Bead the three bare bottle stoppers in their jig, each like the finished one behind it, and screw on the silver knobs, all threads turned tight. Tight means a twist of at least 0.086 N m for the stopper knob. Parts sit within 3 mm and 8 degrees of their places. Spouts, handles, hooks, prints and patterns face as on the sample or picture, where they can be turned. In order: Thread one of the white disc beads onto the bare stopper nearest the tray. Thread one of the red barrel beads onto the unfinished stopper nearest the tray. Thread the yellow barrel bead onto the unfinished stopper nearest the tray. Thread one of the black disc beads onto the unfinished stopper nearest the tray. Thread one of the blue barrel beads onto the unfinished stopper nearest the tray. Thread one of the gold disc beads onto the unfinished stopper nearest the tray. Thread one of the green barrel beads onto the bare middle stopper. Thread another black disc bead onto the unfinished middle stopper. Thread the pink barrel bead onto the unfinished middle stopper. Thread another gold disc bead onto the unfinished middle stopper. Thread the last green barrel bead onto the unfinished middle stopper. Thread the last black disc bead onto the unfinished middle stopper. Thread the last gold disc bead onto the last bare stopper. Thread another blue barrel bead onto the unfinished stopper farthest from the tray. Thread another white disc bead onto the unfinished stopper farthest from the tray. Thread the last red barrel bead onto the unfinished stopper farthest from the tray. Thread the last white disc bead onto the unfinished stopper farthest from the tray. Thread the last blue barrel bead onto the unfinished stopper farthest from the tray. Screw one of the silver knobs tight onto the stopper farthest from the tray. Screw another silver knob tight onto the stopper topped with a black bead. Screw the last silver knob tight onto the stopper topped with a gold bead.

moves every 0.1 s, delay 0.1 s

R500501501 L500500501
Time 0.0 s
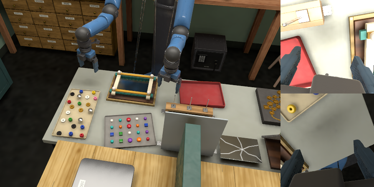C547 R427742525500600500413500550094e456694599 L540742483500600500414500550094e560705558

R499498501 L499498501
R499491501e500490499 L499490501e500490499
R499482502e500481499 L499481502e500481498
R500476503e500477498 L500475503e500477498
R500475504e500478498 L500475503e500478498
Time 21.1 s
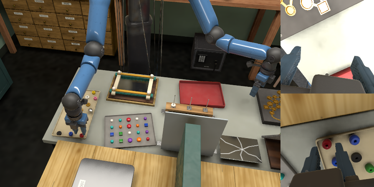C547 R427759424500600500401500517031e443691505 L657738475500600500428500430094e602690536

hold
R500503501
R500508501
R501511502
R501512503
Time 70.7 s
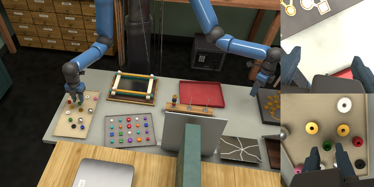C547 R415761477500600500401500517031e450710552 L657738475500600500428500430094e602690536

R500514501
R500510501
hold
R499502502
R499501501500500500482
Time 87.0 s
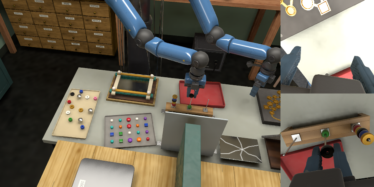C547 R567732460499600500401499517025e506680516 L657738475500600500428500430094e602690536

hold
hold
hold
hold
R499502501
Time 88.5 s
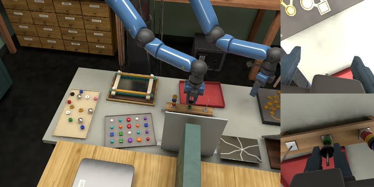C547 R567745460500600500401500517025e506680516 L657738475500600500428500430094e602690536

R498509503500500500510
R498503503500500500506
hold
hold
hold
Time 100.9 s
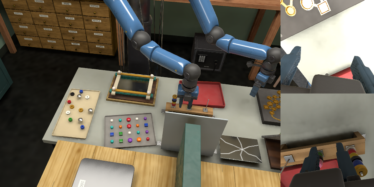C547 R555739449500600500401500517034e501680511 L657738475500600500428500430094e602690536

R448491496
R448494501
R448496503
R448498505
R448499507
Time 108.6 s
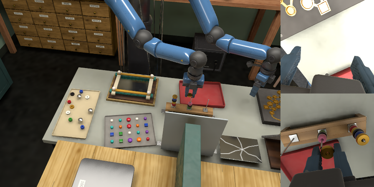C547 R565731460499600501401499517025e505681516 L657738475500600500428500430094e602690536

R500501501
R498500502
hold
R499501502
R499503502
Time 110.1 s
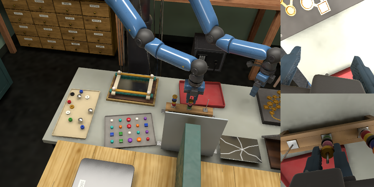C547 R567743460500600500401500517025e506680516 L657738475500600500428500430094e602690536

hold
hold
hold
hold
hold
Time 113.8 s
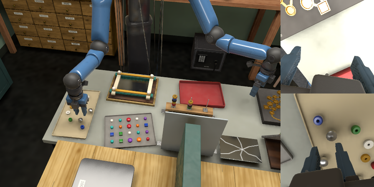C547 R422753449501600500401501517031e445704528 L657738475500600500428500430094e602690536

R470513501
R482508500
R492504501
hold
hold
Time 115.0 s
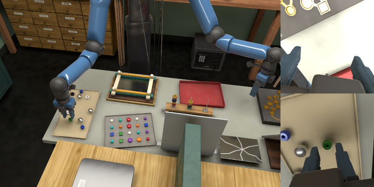C547 R408759449500600500401500517031e439703526 L657738475500600500428500430094e602690536

R500514502
R500516501
R500514501
R500509501
R499504501
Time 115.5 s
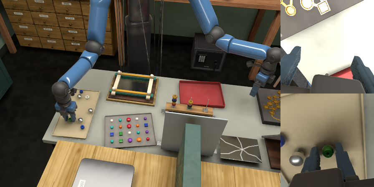C547 R408767449500600500401500517031e439703526 L657738475500600500428500430094e602690536

hold
R500500502
R500500502500500500482
hold
hold
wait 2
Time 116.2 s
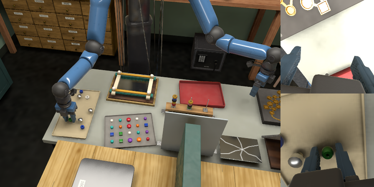C547 R408767449500600500401500517031e439703526 L657738475500600500428500430094e602690536

hold
R500499501
R501494501
R505487502500500500490
R516480503500502500500
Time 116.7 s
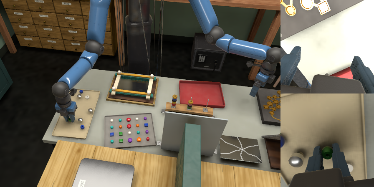C547 R408766449500600500401500517021e439703526 L657738475500600500428500430094e602690536

R528475504500504500500
R539475505500505500500
R547476505500505500500
R550479505501506499500
R550482505501506499500
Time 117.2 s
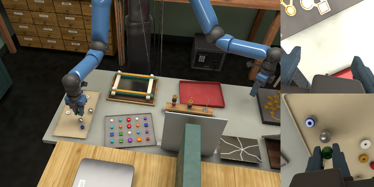C547 R425753450499600499403499524021e446705530 L657738475500600500428500430094e602690536

R550485505500506499500
R551486505500506499500
R552486505500506499500
R552487505500505499500
R552488505498505499500
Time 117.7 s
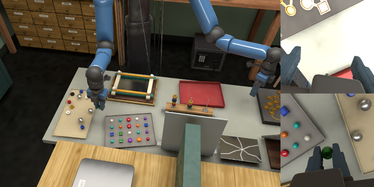C547 R453744452500600500406500535021e454707533 L657738475500600500428500430094e602690536

R552489505496506499500
R552490505496506498500
R553490505497506498500
R553490505498506498500
R552491505498505497500
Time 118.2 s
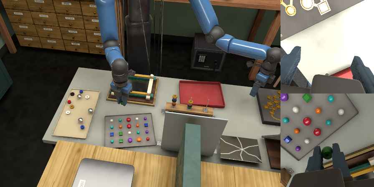C547 R482738454501600495411503545021e462707533 L657738475500600500428500430094e602690536

R552493505499505497500
R553493505500506498500
R553493505501506499500
R553494505502505499500
R553495505503505500500
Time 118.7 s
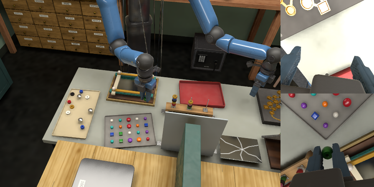C547 R511733456503600493416506554021e472703529 L657738475500600500428500430094e602690536

R553495505504506501500
R553496505504506502500
R553497505503506502500
R552498506501506500500
R552498506500505499500
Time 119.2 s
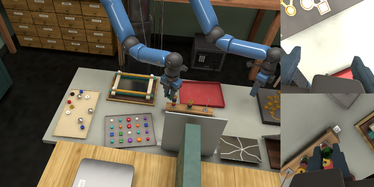C547 R541731458499600500423500563021e490693520 L657738475500600500428500430094e602690536

R548500505500505499500
R542500505500505500500
R530501504
R518501503499501499500
R507501502
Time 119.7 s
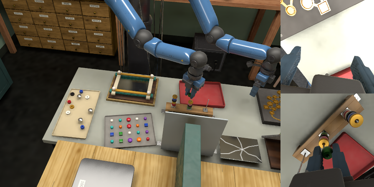C547 R565731460499600501428499570021e505681516 L657738475500600500428500430094e602690536

hold
hold
hold
hold
hold
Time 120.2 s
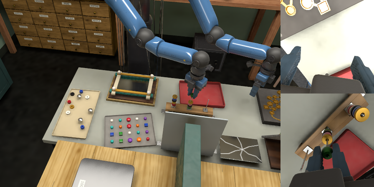C547 R567731460500600500429500570021e506680516 L657738475500600500428500430094e602690536

R498503502
R498505501
R498506501
R499508502
R499514502
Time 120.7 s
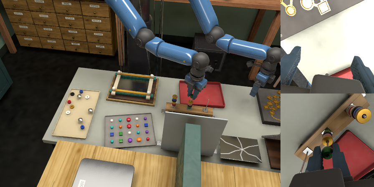C547 R567733460500600500429500570021e506680516 L657738475500600500428500430094e602690536

R498517502
R498516502
R498512503500500500513
R499505503
R499501502
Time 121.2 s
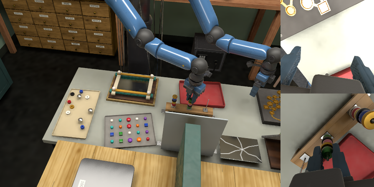C547 R567741460500600500429500570021e506680516 L657738475500600500428500430094e602690536

hold
hold
hold
R498494502
R495488500
R484482497500502500500
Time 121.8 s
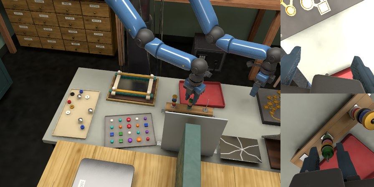C547 R567740460500600500429500570034e506680516 L657738475500600500428500430094e602690536

R472479495500505500500
R460482497500507500500
R450488502500507500500
R446494506499508499500
R446498509497508498500
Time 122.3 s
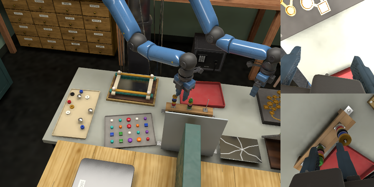C547 R550731458501600500435500576034e495689518 L657738475500600500428500430094e602690536

R446501511496508497500
R447504513495508496500
R447506513495508497500
R447508514496508498500
R448509514498509499500
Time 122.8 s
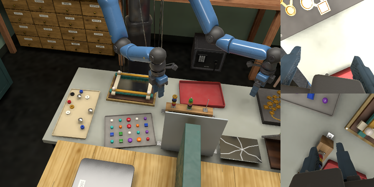C547 R521731463507599492448511585034e475704532 L657738475500600500428500430094e602690536

R448510514499509500500
R448510514500508501500
R448511515501508502500
R449511516501508502500
R449512516502508502500
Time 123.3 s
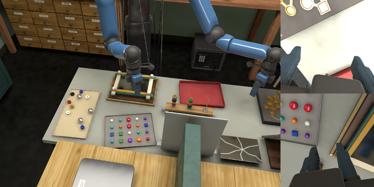C547 R493736471505599489462512592034e460710547 L657738475500600500428500430094e602690536

R449512515503508502500
R449512515504509502500
R449513516504509502500
R450514516504508502500
R450514515505508502500
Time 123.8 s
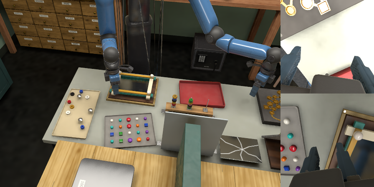C547 R465742479502600494477506597034e455711560 L657738475500600500428500430094e602690536

R449514515505508501500
R448514515503508501500
R448515515501508501500
R449515515500508501500
R449514515500508501500
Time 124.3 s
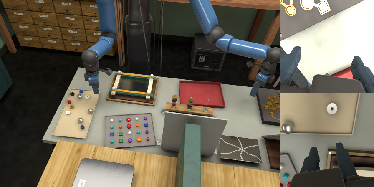C547 R438749487501600500492500600034e456711565 L657738475500600500428500430094e602690536

R448515515500508501500
R449515514500508501500
R452514513500508501500
R457512511500507501500
R468509508500504501500
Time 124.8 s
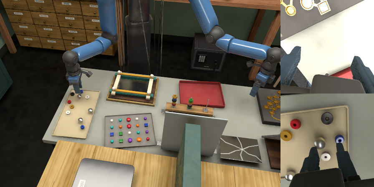C547 R411756494501600500507500600034e456711562 L657738475500600500428500430094e602690536

R480506505500502501500
R490503503
hold
hold
hold
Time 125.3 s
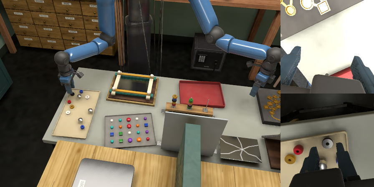C547 R402759497500600500512500599034e454711560 L657738475500600500428500430094e602690536

R500506501
R500512501
R500516502
R499517502
R499515501
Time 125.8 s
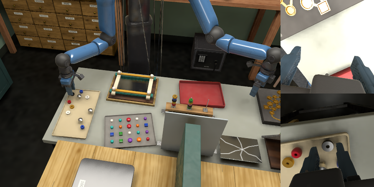C547 R402763497500600500512500599034e454711560 L657738475500600500428500430094e602690536

R500511501
hold
hold
R499501501500500500483
hold
hold
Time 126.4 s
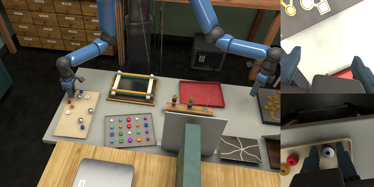C547 R402768497500600500512500599034e454711560 L657738475500600500428500430094e602690536

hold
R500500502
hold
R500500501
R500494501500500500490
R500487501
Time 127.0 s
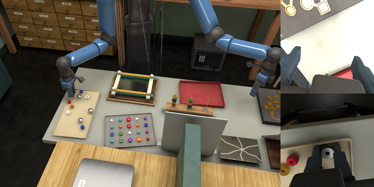C547 R402768497500600500512500599025e454711560 L657738475500600500428500430094e602690536

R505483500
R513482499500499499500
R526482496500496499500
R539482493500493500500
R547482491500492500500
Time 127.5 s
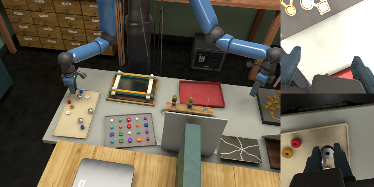C547 R408759495500600500509500600025e455711562 L657738475500600500428500430094e602690536

R550484491500492499500
R551485490500492499500
R552486490499491499500
R552487489499491499500
R552488490499492499500
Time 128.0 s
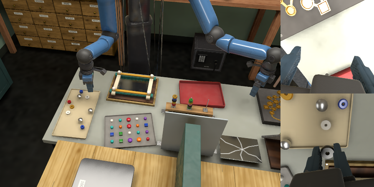C547 R435749489499600500493500600024e456711567 L657738475500600500428500430094e602690536

R553488489497491499500
R553488489496491499500
R554489489495492498500
R554490490495492498500
R553490489496491497500
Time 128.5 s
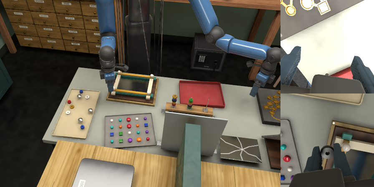C547 R464742483500600495478505597024e454711564 L657738475500600500428500430094e602690536

R553490489496491497500
R554490489497491497500
R554491489498491498500
R554491488498492498500
R554491488498492498500
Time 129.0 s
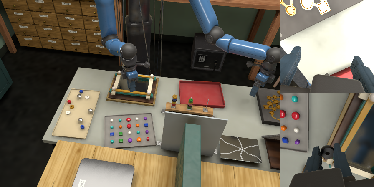C547 R493737477504599489462512592024e458711552 L657738475500600500428500430094e602690536

R554492489500491498500
R554493489501491499500
R554493489501491501500
R553494489502492502500
R543495492503494502500
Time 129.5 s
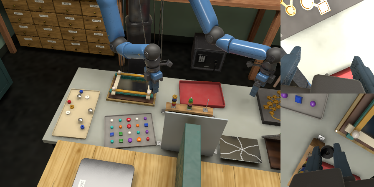C547 R522732470507599490448512584024e473706537 L657738475500600500428500430094e602690536

R532497494503495501500
R526498495503495502500
R527498495503495503500
R537498493503494503500
R548499491503493502500
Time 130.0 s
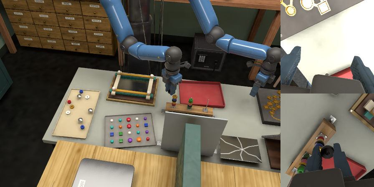C547 R541731465502600497439504579024e488697526 L657738475500600500428500430094e602690536

R549501491501493501500
R544503492500493500500
R532503495500495500500
R518502498499497499500
R506501501499499499500
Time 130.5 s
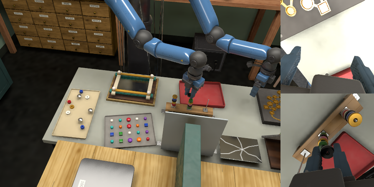C547 R565731460499600501430499571024e505681516 L658738475500600500428500430094e602690536

R500500501
hold
hold
R499501502
hold
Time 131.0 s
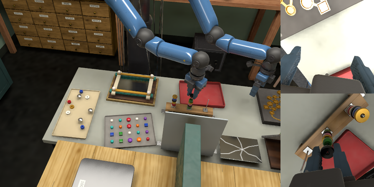C547 R567732460500600500429500570024e506680515 L657738475500600500428500430094e602690536

hold
hold
R498501502
hold
hold
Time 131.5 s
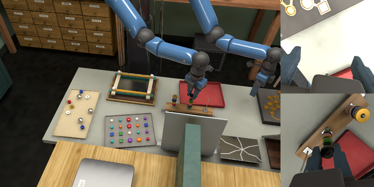C547 R567732460500600500429500570024e506680516 L657738475500600500428500430094e602690536

hold
R499502502
R499505503
R499507503
R499508502
R499508502
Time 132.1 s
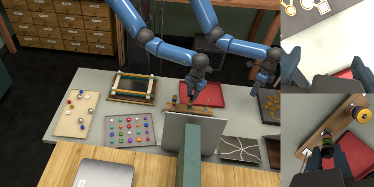C547 R567734460500600500429500570024e506680516 L657738475500600500428500430094e602690536

R498508502500500500510
R498506502
hold
hold
hold
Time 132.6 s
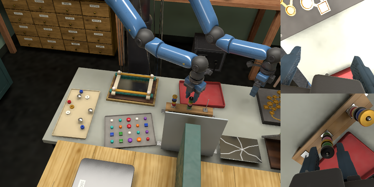C547 R567737460500600500429500570034e506680516 L657738475500600500428500430094e602690536

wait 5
R499499502
hold
hold
hold
R495496498
R489492494
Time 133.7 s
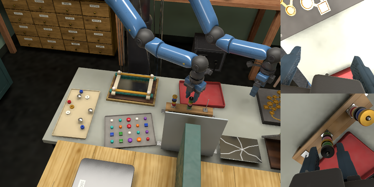C547 R567737460500600500429500570034e506680516 L657738475500600500428500430094e602690536

R477487490500498500500
R465485487500496500500
R455487487500495500500
R448491491500494500500
R446495495500494500500
